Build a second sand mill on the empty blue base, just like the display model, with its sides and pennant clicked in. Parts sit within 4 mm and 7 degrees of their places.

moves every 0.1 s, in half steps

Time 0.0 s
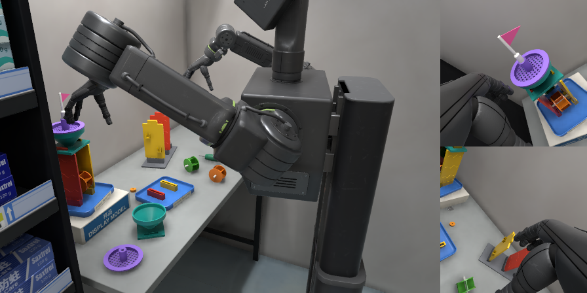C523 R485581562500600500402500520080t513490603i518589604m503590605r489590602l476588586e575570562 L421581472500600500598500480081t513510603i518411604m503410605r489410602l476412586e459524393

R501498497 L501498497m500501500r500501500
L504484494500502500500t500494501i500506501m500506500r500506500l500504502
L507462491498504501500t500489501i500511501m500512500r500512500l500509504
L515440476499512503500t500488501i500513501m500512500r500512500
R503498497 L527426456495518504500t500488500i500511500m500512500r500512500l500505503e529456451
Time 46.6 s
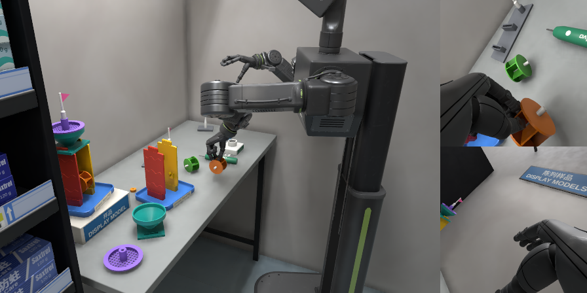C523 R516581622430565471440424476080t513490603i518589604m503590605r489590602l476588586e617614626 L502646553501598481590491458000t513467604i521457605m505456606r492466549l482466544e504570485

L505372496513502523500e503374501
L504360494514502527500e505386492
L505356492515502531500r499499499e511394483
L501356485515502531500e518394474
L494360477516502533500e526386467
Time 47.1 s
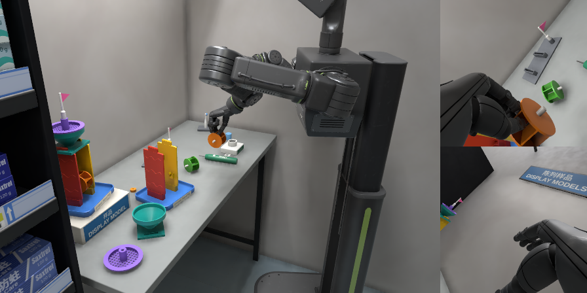C523 R516581622430565471440424476080t513490603i518589604m503590605r489590602l476588586e617614626 L502618552481598491589513456000t513467604i521457605m505456606r491465548l482466544e505548482

L482372456516502533500e528396443
L469392432516502533500e527420416
L453428406516502533500e521456386
L440460388516502533500e519486370
L434486377516502533500e519512359
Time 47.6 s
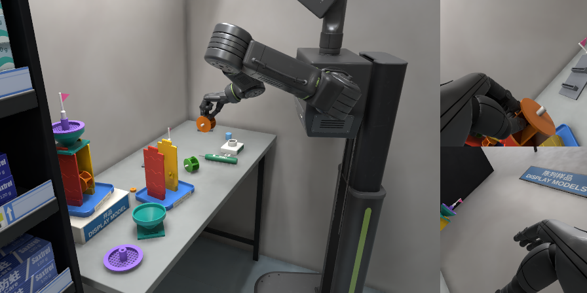C523 R516581622430565471440424476080t513490603i518589604m503590605r489590602l476588586e617614626 L492600537459591503582538458000t513467604i521457605m505456606r491465548l482466544e510533464

L432500376516502533500e525528357
L434520381516502533500e526548365
L438542393516502533500e523584375
L447576417516504533500e515636395
L454606442516502533500e509674420
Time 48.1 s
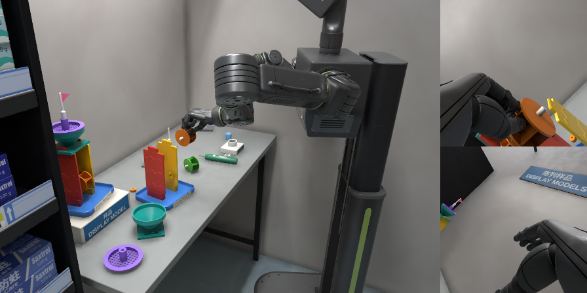C523 R516581622430565471440424476080t513490603i518589604m503590605r489590602l476588586e617614626 L478607516441579514571560462000t513467604i521457605m505456606r491465548l482466544e514545437

L465630468514502533500e513698447
L474640486514502533500e520698474
L482640498514502533500e530688494
L487634505515502529500e539672507
L492612507510502522500e540638511
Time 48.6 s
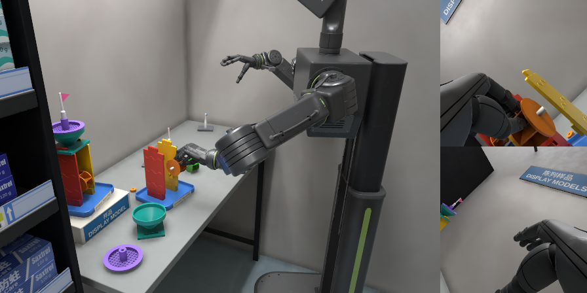C523 R516581622430565471440424476080t513490603i518589604m503590605r489590602l476588586e617614626 L472634514426563522556577468000t513467604i521457605m505456606r491465548l482466544e518583431

L494586506e534600513
L498550505e522558509
L499524503503500503500
Lm499505497
hold
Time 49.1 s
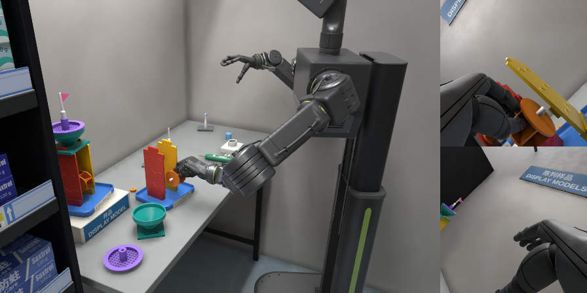C523 R516581622430565471440424476080t513490603i518589604m503590605r489590602l476588586e617614626 L471643515423560523553579470000t513467604i521457605m505456605r491465548l482466544e523596433

hold
hold
L488498507500502500500e501506504
L476500515501504502500e503514508
L465502521
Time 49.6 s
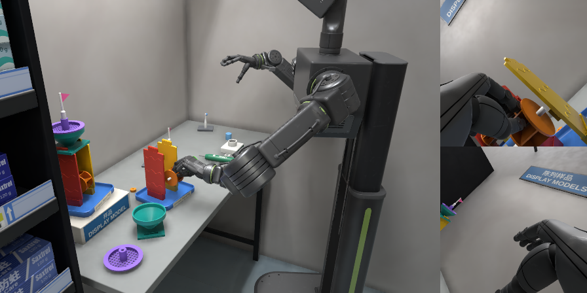C523 R516581622430565471440424476080t513490603i518589604m503590605r489590602l476588586e617614626 L469643516423559524552580469000t513467604i521457605m505457605r491465548l482466544e523597433

L461502522
L465500521
L474502516
L484508510
L493516505
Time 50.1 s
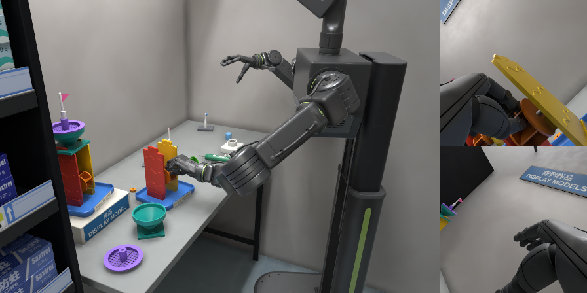C523 R516581622430565471440424476080t513490603i518589604m503590605r489590602l476588586e617614626 L463644520423559525551580469000t513467604i521457605m505457605r491465548l482466544e521599437

L498522501
L500524500
L501518497
hold
hold
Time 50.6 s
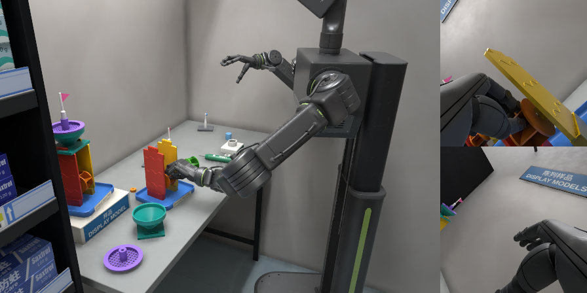C523 R516581622430565471440424476080t513490603i518589604m503590605r489590602l476588586e617614626 L463648520423559525551580469000t513467604i520457605m505457605r491465548l482466544e522601439

hold
hold
Lt500496499i499502500m500502499
Lt499500500i500501500m500501500
Lt500501500i500499500m500499500
Lt500502500i501496501m500498500
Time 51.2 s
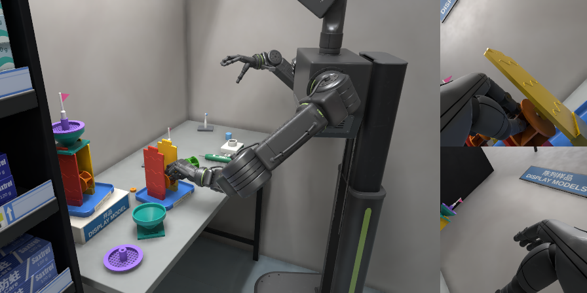C523 R516581622430565471440424476080t513490603i518589604m503590605r489590602l476588586e617614626 L463648520423559525551580469000t512469605i520457606m505456605r491465548l482466544e522601439

L502500499i501495501m500497500
Lt500502500i500498499m500497500
Lt500504500i499496499m500494500r500501502l500500501
Lt500503500i499494499r500501504l500500503
Li500493500r500501503l500501502
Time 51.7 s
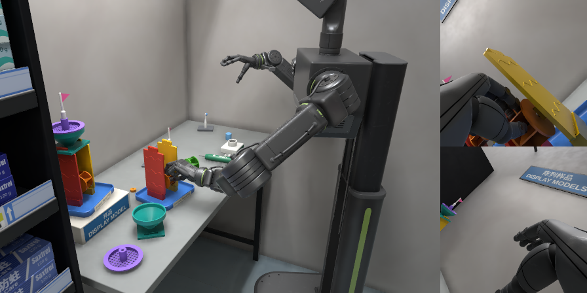C523 R516581622430565471440424476080t513490603i518589604m503590605r489590602l476588586e617614626 L463648521423559525551580469010t512473605i520451605m505449605r491466551l482466546e522601439

Lm501499500l500500501
Lr500500502l500500501
hold
Ll500500502
Lr500500502
hold
Lr500500502l501500501
hold
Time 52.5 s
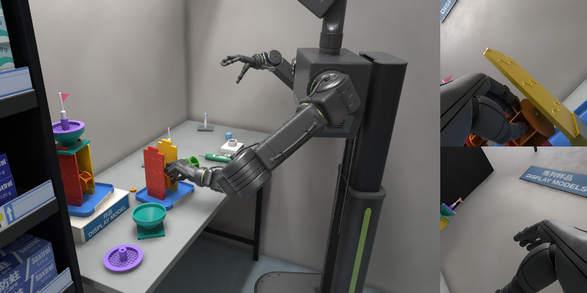C523 R516581622430565471440424476080t513490603i518589604m503590605r489590602l476588586e617614626 L463648521423559525551580469012t512473605i520448605m506449605r491466555l482466549e522601439

hold
L515488495
L528478490l500501501
L541468485e507484472
L547462483
L561452480499500498500e522486456
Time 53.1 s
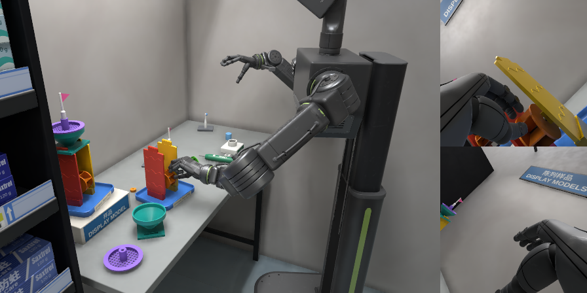C523 R516581622430565471440424476080t513490603i518589604m503590605r489590602l476588586e617614626 L468644519423559525551580469012t512473605i520448605m506449605r491466556l482467550e523599435

L576442481499502496500e535490445
L590432495493508488500e530482449
L590428521489512481500e508472469
L570442564484516474500e472474517
L543464601481518471500e443482561
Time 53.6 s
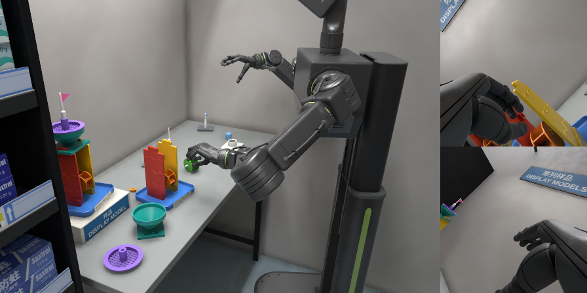C523 R516580621429565471440424476080t513490603i518589604m503590605r489590602l476588586e617614626 L484632520430567525557573462012t512473605i520448605m506449605r491466556l482467550e526595428

L518486627478520470500e426486597
L505496638478520470500e425484616
L498500641476520470500e430478625
L498504641476520470500e439474632
L494512636475520473500e450470633
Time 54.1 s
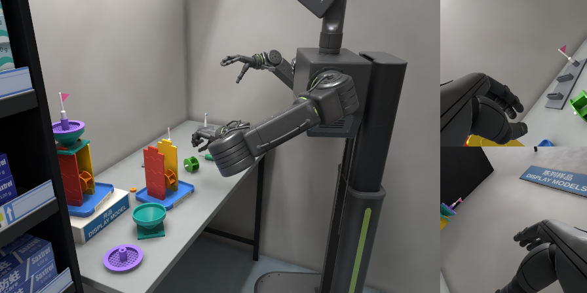C523 R516581622430565471440424476080t513490603i518589604m503590605r489590602l476588586e617614626 L486631547449584521564553444012t512473605i520448605m506449605r491466556l482467550e512592451

L489528629475520473500e462472631
L480552609476518475500e476482617
L474572586477516477500
L473574554483512483500
L476562528490508489500
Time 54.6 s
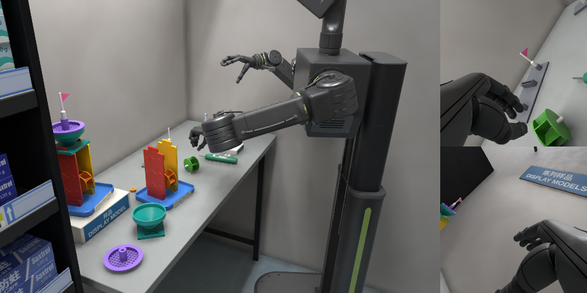C523 R516581622430565471440424476080t513490603i518589604m503590605r489590602l476588586e617614627 L483642569467594511564530429012t512473605i520448605m506449605r491466556l482467550e507589473

L486540509
hold
L499508498
hold
hold
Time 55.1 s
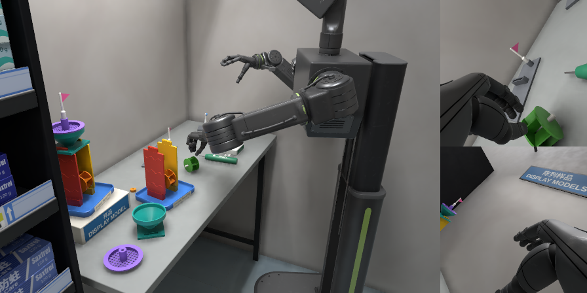C523 R516581622430565471440424476080t513490603i518589604m503590605r489590602l476588586e617614626 L481648570469595509563528427012t512473605i520448605m506449605r491466556l482467550e508591476

hold
L501498497
L499502498
L494518500
L488536502
L484548504497502499500e509518518
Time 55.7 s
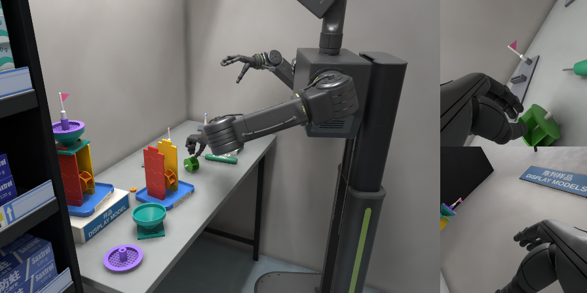C523 R516581622430565471440424476080t513490603i518589604m503590605r489590602l476588586e617614626 L479651570469595509563527427012t512473605i520448605m506449605r491466556l482467550e508593476

L485548501e509518518
L490534502500500500500e507512512
hold
L499504498
Lt500496500i500503500m500503500
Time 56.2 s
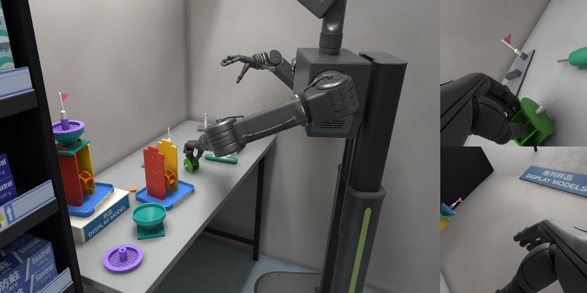C523 R516581622430565471440424476080t513490603i518589604m503590605r489590602l476588586e617614626 L478657571470595509563527427012t512473605i520448605m506449605r491466556l482467550e509595479

Lt500494500i500505500m500505500
Li500505500m500505500
Lt500494500i500506500m500505500
L502496499t500495500i500506500m500505500
L502488499t501497499i499502499m500502499
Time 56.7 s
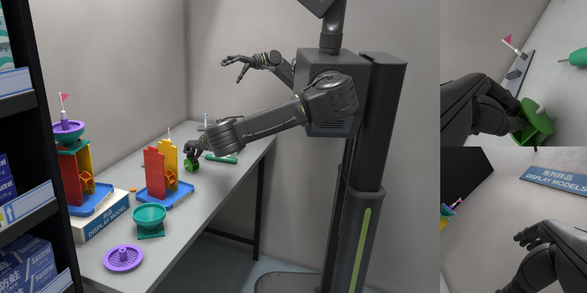C523 R516581622430565471440424476080t513490603i518589604m503590605r489590602l476588586e617614626 L478657571470595509563527427000t512467605i521455606m506455606r491466556l482467550e509595478

L502478499t501493497i499503498m499503498r500500498l501500498
L501470497t501491496i499502497
L501470497t501488496i500503498m499506498r500500497
L501478497l501500498
Lt501490498r500500498
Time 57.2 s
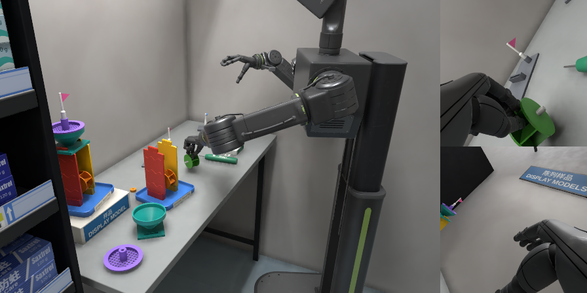C523 R516581622430565471440424476080t513490603i518589604m503590605r489590602l476588586e617614626 L478652571470595509563527427000t512466605i521456605m505455606r491466553l483467547e508593478

Lr500500498l500500498
hold
Lr500500498l500500498
hold
L501482497
L501452496497498499500
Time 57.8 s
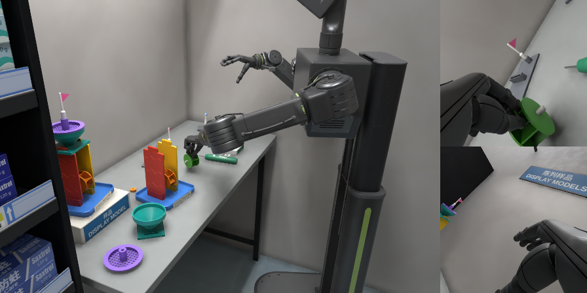C523 R516581622430565471440424476080t513490603i518589604m503590605r489590602l476588586e617614626 L477651571470595509563527427000t512466605i521455605m505455606r492466550l482467545e508592478

L496418489497494497500t501490496r500499499l500499499e481446490
L491392480494490496500e477426489
L483380466494486496500e477416478
L476378451492486495500e481414464
L466386436492484495500i498505499r500499499l500499500e486416454
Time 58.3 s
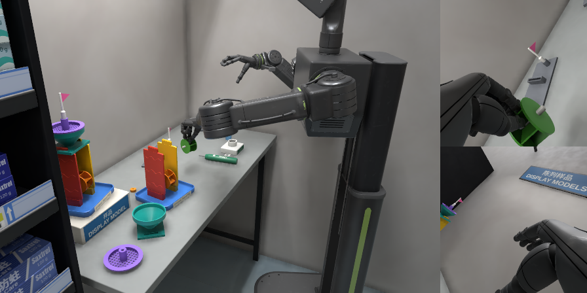C523 R516581622430565471440424476080t513490603i518589604m503590605r489590602l476588586e617614626 L475632566472596504568523431000t512466605i521455605m505455606r492466549l482466544e504579474

L459394421491484493500
L454402413494484494500
L450406408493484492500
L449408406494484494500
L449410406493486492500
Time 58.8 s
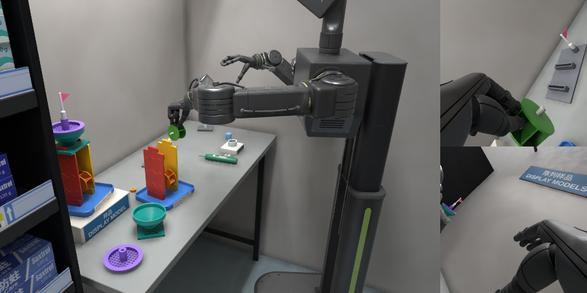C523 R516581622430565471440424476080t513490603i518589604m503590605r489590602l476588586e617614626 L465612549476597496577516438000t512466605i520456606m505456606r492465548l482465544e503565461

L448416404494486494500e514444440
L445426401494484494500e515450448
L450460408494484494500
L459512421494486494500
L471552444494488494500
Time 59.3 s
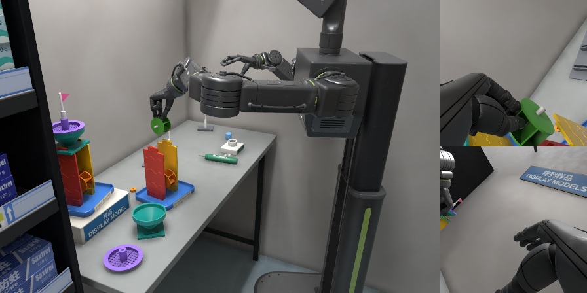C523 R516581622430565471440424476080t513490603i518589604m503590605r489590602l476588586e617614626 L455601531482598490583510445000t512466605i520456606m505456606r492465548l482465544e506557450

L484566467
L493552486
L500530494500498500500
hold
L503504497
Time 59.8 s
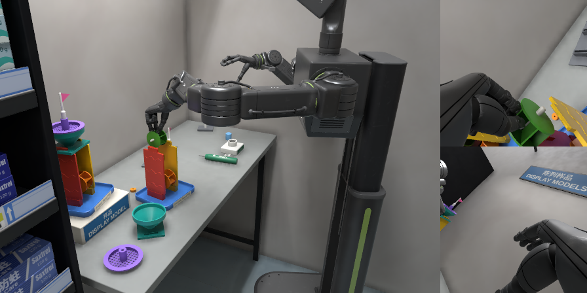C523 R516581622430565471440424476080t513490603i518589604m503590605r489590602l476588586e617614626 L452610527484598487585507448000t512466605i520456606m505456606r492465548l482465544e506562449

Lt500491497i499505498m500506497
hold
hold
L503500497502502499500
L503504497506504500500
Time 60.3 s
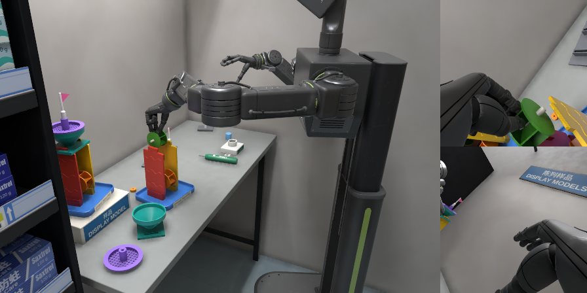C523 R516581622430565471440424476080t513490603i518589604m503590605r489590602l476588586e617614626 L452610527484598487585507448000t512466605i520456606m506456606r492465548l482465544e506562449

L503508497508504499500
L503514497508504499500
L503522497
L502532499
L496544501e497518510
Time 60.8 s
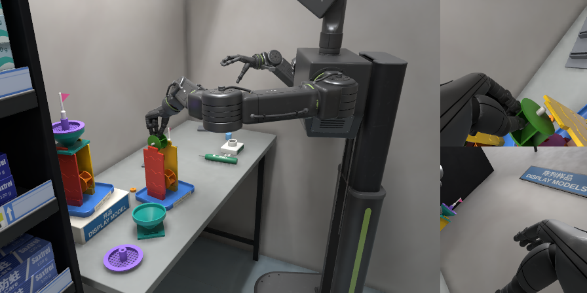C523 R516581622430565471440424476080t513490603i518589604m503590605r489590602l476588586e617614626 L453614527484598492584509447000t512466605i520456606m506456606r492465548l482465544e507565447

L493554505
L491560505
L491560503
L494552502
L498542501
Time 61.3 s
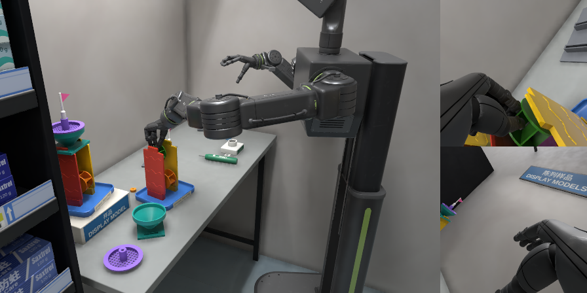C523 R516581622430565471440424476080t513490603i518589604m503590605r489590602l476588586e617614626 L451626528484598492584509447000t512466605i520456606m506456606r492465548l482465544e506571450

L502534499
L501528497
L503518497
hold
hold
